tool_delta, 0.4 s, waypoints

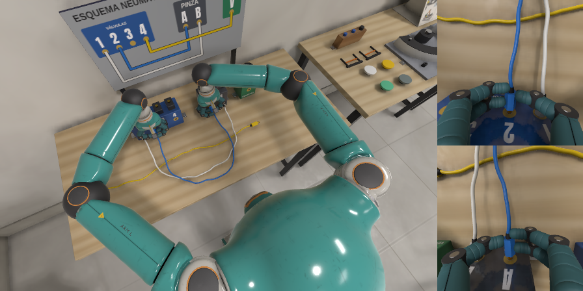R -28 725 492, 11 99 5, -90 12 -43, 8, tips 0 -15 130, 12 7 131, -12 12 130. L -257 724 380, 0 100 2, -90 1 -44, 9, tips 0 15 130, 12 -8 131, -12 -13 130. Base. Camera 768, 0 91 42, 100 0 0

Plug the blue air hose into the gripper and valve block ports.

R490499500500499500492t500521485i500482489m500484491 L490500500500499499491t500495498i500505498m500504499 B500500500
